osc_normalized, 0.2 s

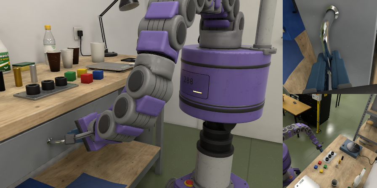R 623 -26 796, 27 -87 -41, 22 -36 91, 12. Camera 806 650 1127, -51 -81 -28, -85 53 0

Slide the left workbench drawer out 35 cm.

[-0.142, 0.229, 0.000, 0.000, 0.000, -0.001, 1.00]
